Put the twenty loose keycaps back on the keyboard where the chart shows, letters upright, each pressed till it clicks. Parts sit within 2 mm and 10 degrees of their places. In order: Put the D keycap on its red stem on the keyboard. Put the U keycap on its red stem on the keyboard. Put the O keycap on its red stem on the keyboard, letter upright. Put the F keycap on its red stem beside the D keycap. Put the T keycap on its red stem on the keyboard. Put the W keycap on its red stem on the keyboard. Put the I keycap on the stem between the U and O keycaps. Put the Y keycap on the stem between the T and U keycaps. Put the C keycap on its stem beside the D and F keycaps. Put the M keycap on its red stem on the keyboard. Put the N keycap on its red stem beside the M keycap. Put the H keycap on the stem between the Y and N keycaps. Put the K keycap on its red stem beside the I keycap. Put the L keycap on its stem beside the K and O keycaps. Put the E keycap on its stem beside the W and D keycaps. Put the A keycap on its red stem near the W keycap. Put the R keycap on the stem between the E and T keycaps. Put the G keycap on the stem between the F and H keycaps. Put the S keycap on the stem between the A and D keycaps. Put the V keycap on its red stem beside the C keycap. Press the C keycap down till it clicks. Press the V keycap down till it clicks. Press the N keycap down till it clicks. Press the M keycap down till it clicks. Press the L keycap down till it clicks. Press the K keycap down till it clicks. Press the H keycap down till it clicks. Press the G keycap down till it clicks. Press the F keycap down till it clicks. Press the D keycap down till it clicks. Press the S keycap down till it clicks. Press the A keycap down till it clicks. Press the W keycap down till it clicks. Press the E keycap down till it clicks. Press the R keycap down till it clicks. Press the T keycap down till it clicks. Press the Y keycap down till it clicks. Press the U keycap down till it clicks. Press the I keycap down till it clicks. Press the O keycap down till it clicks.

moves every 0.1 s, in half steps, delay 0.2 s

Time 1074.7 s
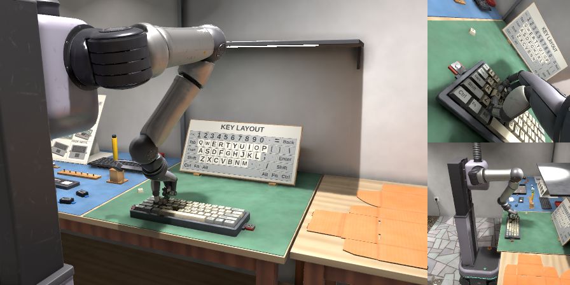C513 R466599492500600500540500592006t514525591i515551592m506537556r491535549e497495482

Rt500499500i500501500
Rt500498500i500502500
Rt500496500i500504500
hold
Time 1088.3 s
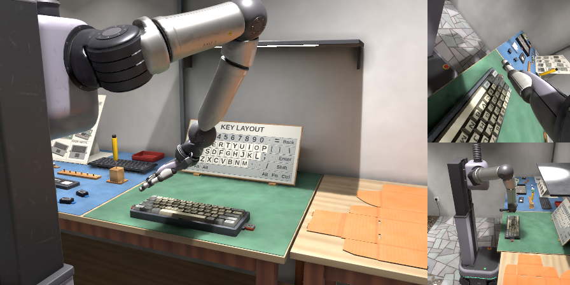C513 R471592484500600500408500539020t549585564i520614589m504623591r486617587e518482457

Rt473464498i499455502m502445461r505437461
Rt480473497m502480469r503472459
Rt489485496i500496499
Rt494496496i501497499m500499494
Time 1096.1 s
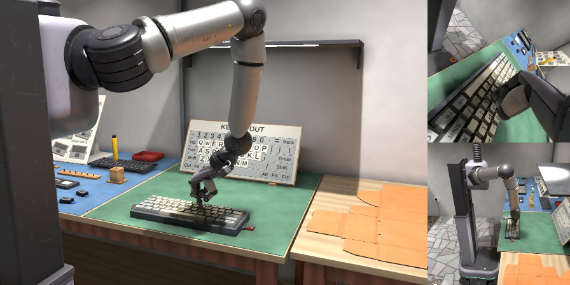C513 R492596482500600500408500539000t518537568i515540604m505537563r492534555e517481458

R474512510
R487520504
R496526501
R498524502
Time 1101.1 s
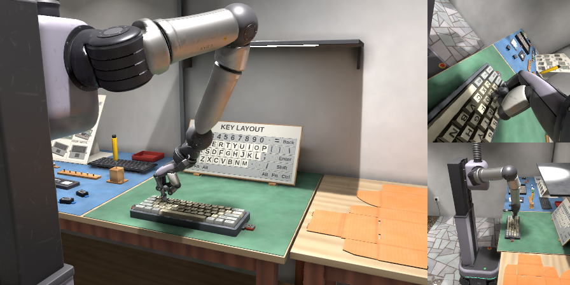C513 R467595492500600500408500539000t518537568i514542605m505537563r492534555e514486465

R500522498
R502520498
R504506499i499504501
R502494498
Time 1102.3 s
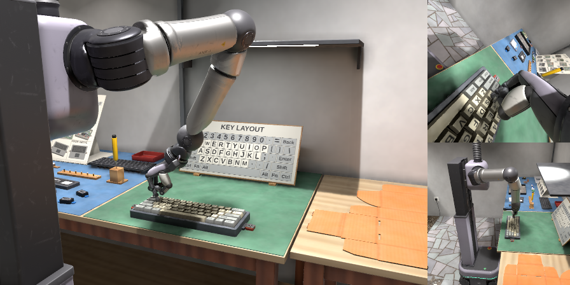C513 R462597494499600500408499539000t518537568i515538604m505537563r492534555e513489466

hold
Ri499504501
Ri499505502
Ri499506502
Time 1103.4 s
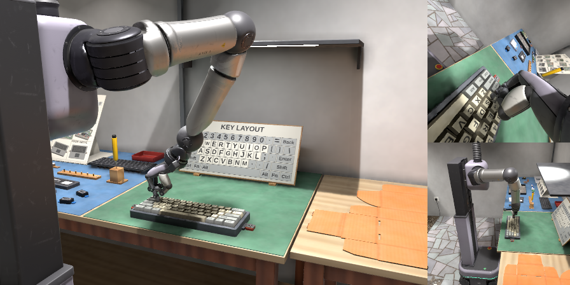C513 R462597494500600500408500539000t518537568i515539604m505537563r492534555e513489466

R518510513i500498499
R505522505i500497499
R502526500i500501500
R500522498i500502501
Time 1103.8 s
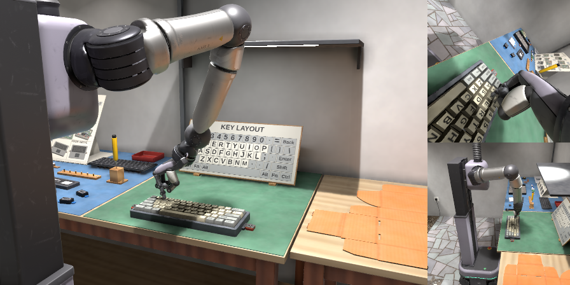C513 R467596497500600500408500539000t518537568i515540604m505537563r492534555e511486468

R502520498i500502501
R502506498
R507494497
R520488491i499504501
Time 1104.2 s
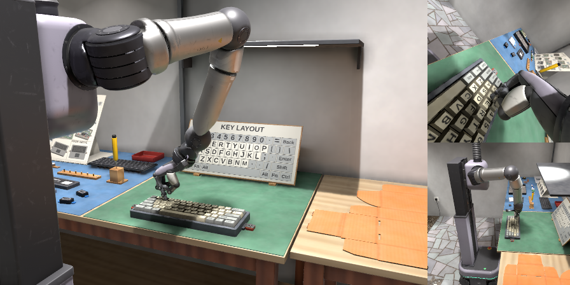C513 R467597497499600500408499539000t518537568i515537603m505537563r492534555e511487469

R531488485i499503501
R527498486i499501500
R516512490
R504522499
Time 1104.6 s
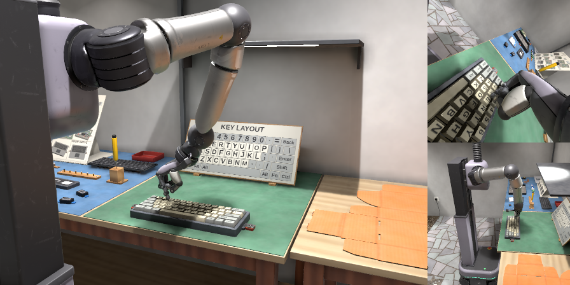C513 R470595496500600500408500539000t518537568i515539604m505537563r492534555e511484468

R500526500
R500524500i500499500
R502520498
R505506497
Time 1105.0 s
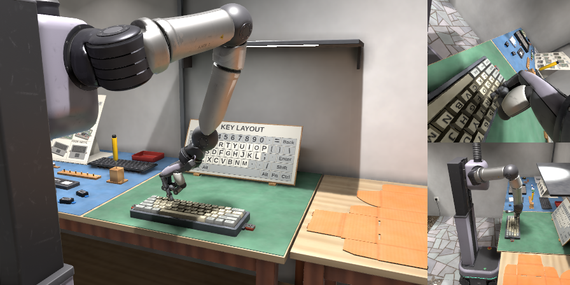C513 R471597495499600500408499539000t518537568i515538603m505537563r492534555e511485467

R507492495i499504502
R520488491i499504501
R531488487i499503501
R526498488i500502501
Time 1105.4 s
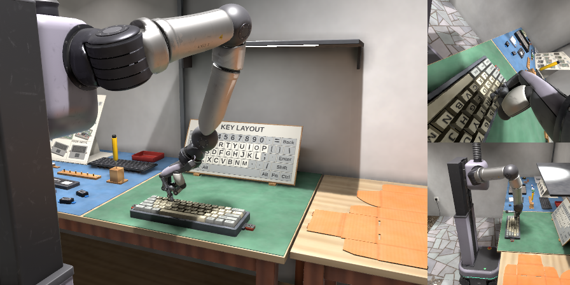C513 R472596495500600500408500539000t518537568i515539604m505537563r492534555e511484467

R516512490
R505522497e511520496
R500526500
R500524500
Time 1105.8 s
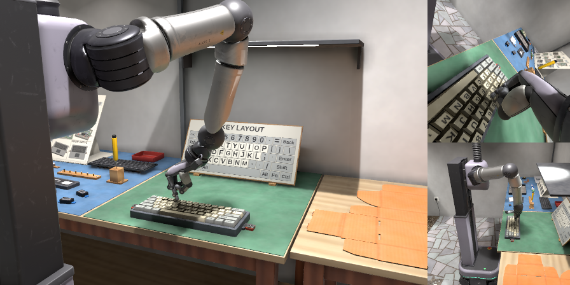C513 R476596493500600500408500539000t518537568i515541605m505537563r492534555e512483466

R502520500
R504506499i499503501
R509494497
R522490491i499504501
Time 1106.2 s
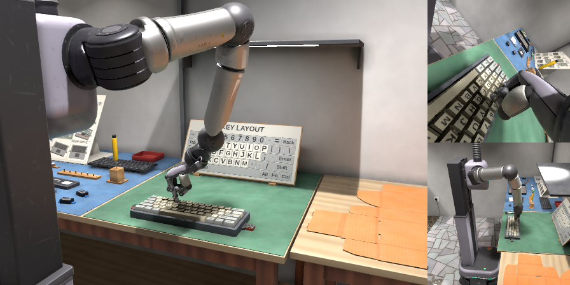C513 R475597494499600500408499539000t518537568i515537604m505537563r492534555e513485466

R531490487
R527498486i500501500
R513510492
R504522499i500501501
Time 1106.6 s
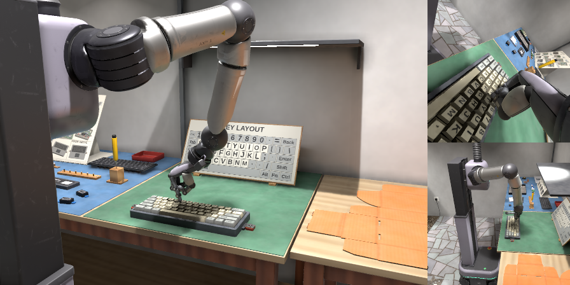C513 R479595492500600500408500539000t518537568i515539604m505537563r492534555e513482464

R500526500
R500522500
hold
Ri499503501
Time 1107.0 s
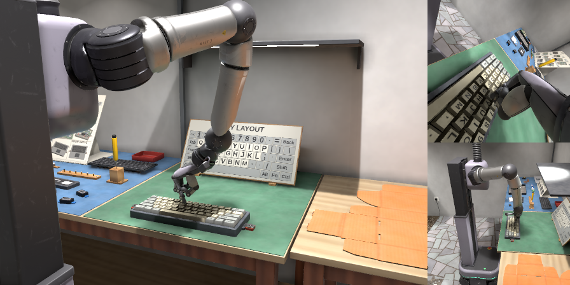C513 R480597492499600500408499539000t518537568i515537603m505537563r492534555e513484465

Ri499504502
Ri499505502
Ri499506502
Ri499507502
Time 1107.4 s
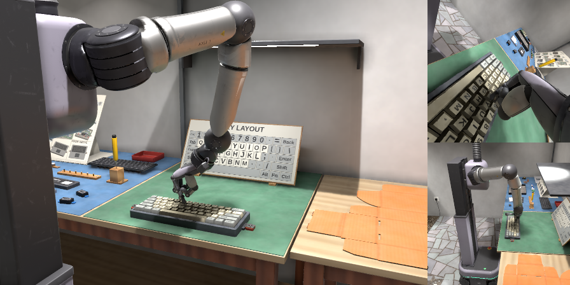C513 R480597492499600500408499539000t518537568i515535603m505537563r492534555e513484465

Ri499506502
R502510498i498507502
R502498498i498508503
R511490494
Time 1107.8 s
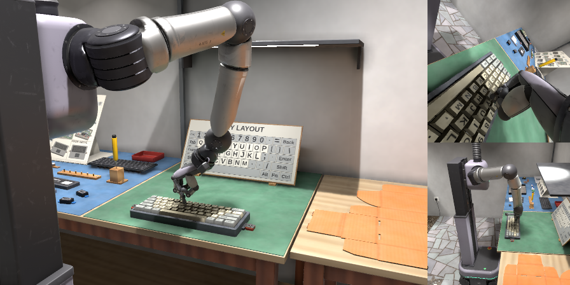C513 R480597492499600500408499539000t518536568i515536603m505537563r492534555e513484465

R526488490i498508502
R529492487i499505501
R522504489i500499500
R509516495
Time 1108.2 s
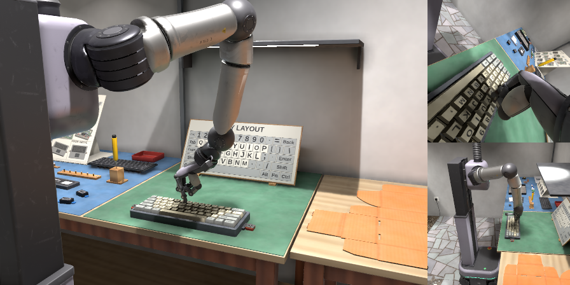C513 R484595490500600500408500539000t518537568i514542605m505537563r492534555e513482464

R502526498i500499500
R500524500e509522497
R502524498
R502514498
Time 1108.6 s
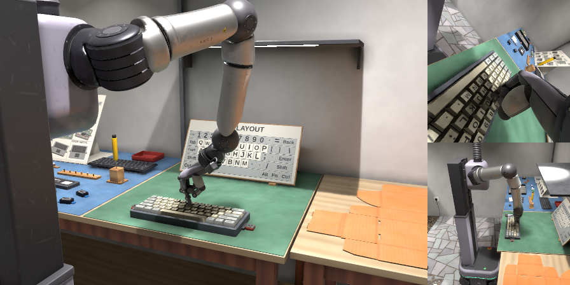C513 R484597490499600500408499539000t518537568i515539604m505537563r492534555e514483464

R505498497i500502501
R513490494
R526488488i500502501
R529494487
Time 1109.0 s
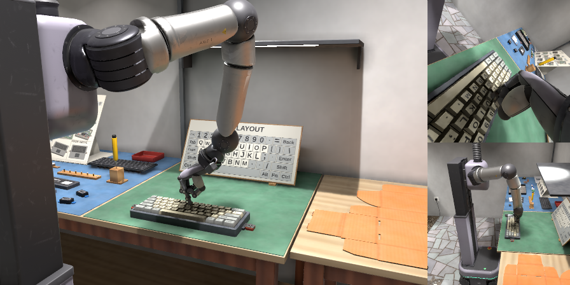C513 R485596490500600500408500539000t518537568i515540605m505537563r492534555e514483463

R520506489i500501500
R511518496
R502524498
R500522502i499501500
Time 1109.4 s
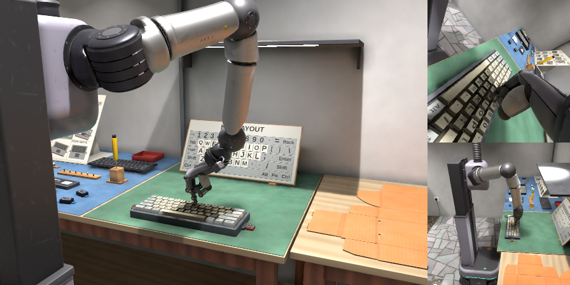C513 R489596488500600500408500539000t518537568i515539604m505537563r492534555e515482462

R500522500i499504501
R502512500i499505502
R504498499i499507502
R513490496
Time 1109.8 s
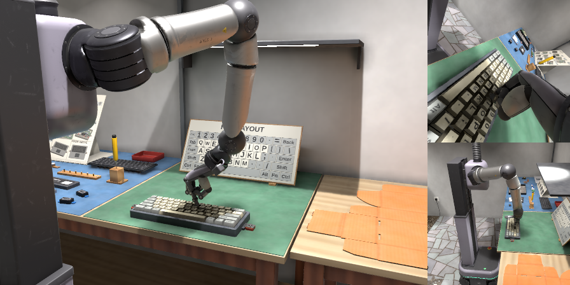C513 R489597488499600500408499539000t518536568i515536603m505537563r492534555e515483462

R526488490i499503501
R529492487i499503501
R520504489i500501501
R509516495e509514495
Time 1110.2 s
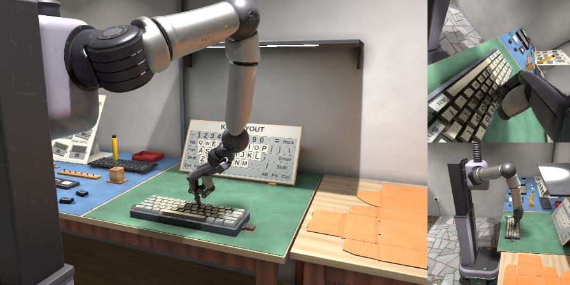C513 R492596487500600500408500539000t518537568i514540604m505537563r492534555e514482462

R502526498i500499500
R500524500i500499500
Ri500499500
R504514499i500502501
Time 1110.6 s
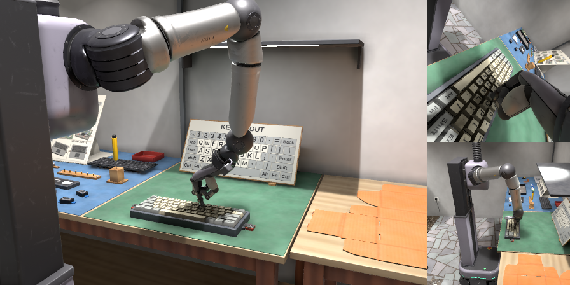C513 R493597486499600500408499539000t518537568i515539604m505537563r492534555e516482461

R504498499
R513490494i499503501
R528488488i499503501
R531492487i500501500
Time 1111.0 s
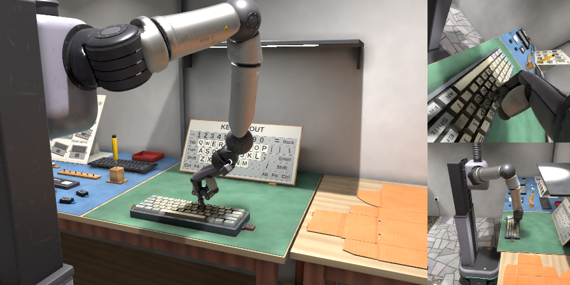C513 R494596486500600500408500539000t518537568i515540604m505537563r492534555e516482461

R520504489
R509518495
R502526500i500499500
R498524502i499500500
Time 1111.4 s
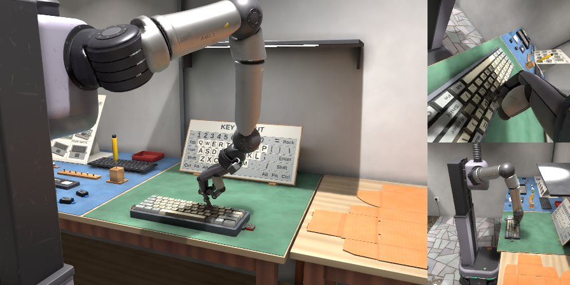C513 R498596484500600500408500539000t518537568i515540604m505537563r492534555e516481460

R500522500i499502501
hold
Ri500502501
Ri499504501
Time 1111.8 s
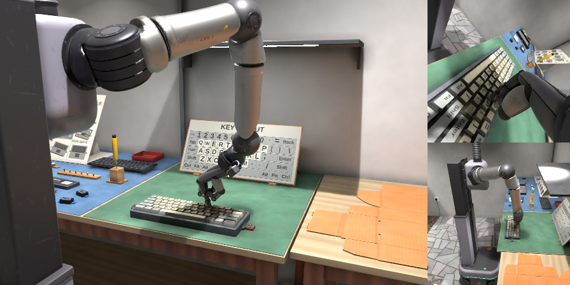C513 R497597485499600500408499539000t518537568i515536603m505537563r492534555e516483460

Ri499505502
Ri499505502
Ri499506502
R505516497i499506502
R505500497i499507502
R504484499e500478488
R500474502i499507502e498472488
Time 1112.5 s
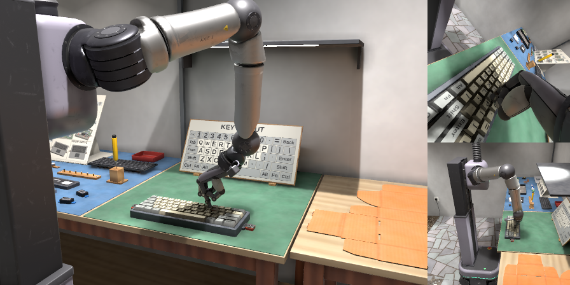C513 R498597484500600500408500539000t518536568i515537604m505537563r492534555e516483460

R493464505i499505501e491464490
R487444508i499502501
R484422512
R483402515i500501500
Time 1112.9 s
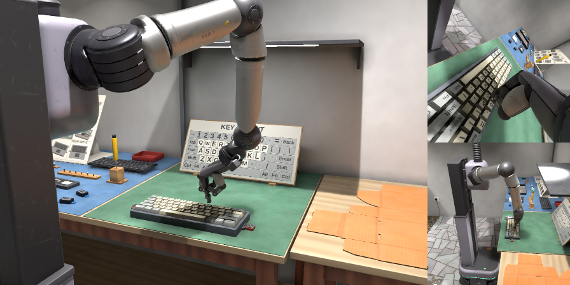C513 R497591485500600500408500539000t518537568i514540605m505537563r492534555e515478459

R481398515i500499500
R484416512e458426483
R488440508
R493468505
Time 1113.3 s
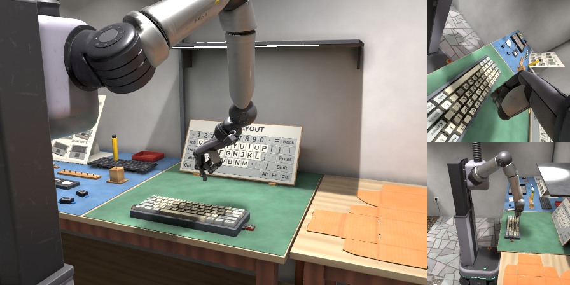C513 R495575487500600500408500539000t518537568i514541605m505537563r492534555e507463457

hold
hold
hold
R498502500
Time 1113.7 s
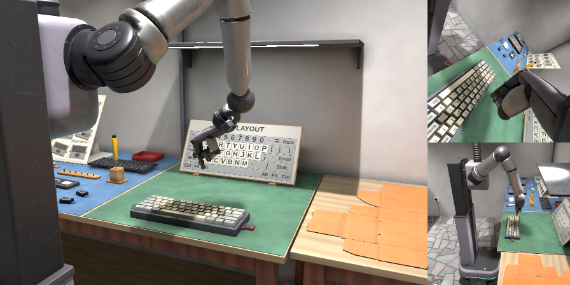C513 R494571488500600500408500539000t518537568i514540605m505537563r492534555e505460456

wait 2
Rt500500502i500503501
Rt499499515i498515503
Rt497484532i498532503
Rt496464534i499539500
Rt496456521i500536496
Rt498467507
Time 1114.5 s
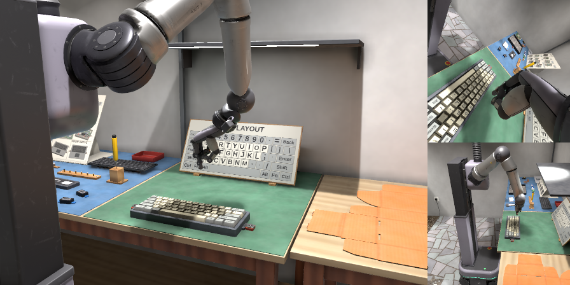C513 R494571488500600500408500539004t516531590i513560608m505537563r492534555e505460456

Rt499482499
hold
Rt500497499
hold
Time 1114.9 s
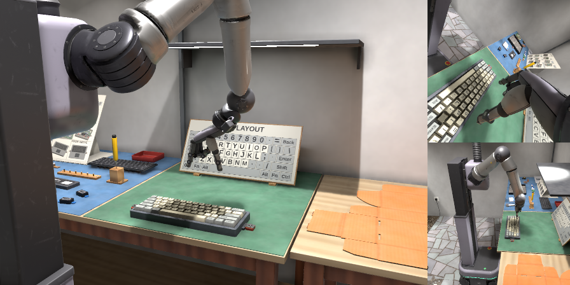C513 R494571488500600500408500539057t513491604i513585605m505537563r492534555e505460456

hold
hold
hold
hold
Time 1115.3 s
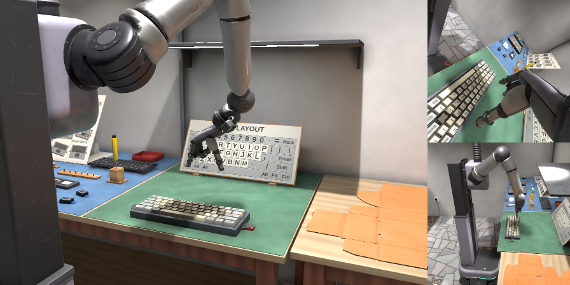C513 R494571488500600500408500539059t513490603i513585605m505537563r492534555e505460456

hold
hold
hold
hold
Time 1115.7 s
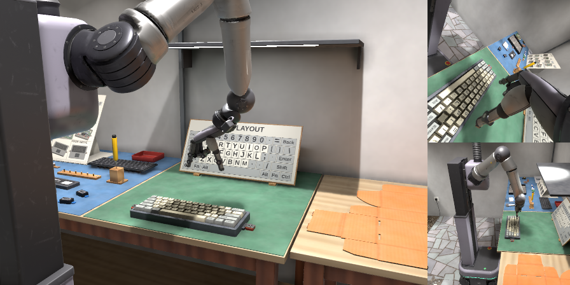C513 R494571488500600500408500539059t513489603i513585605m505537563r492534555e505460456

done
